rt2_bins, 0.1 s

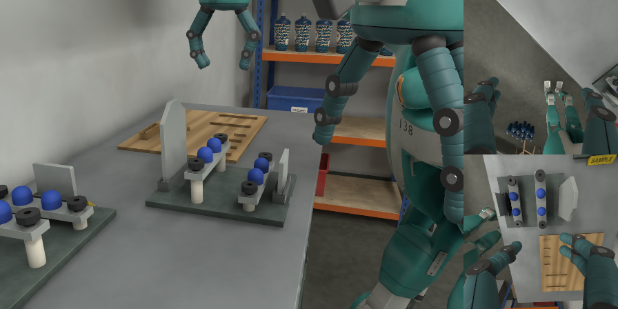R 446 -220 1086, 0 -1 -100, 76 -65 0, 60, tips 0 -39 145, 12 37 147, -12 38 146. L 508 232 1071, 0 0 -100, 0 -100 0, 126, tips 0 75 145, 12 -74 147, -12 -74 147. Base. Camera 736 435 1180, -40 -84 -36, -91 42 2

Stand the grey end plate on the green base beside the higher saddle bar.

1 128 128 128 128 128 128 134 128 128 128 128 128 128 128 128 128 128 128 128 128 128 128 0 128 128 128 128 128 128 128 128 128 128 128 128
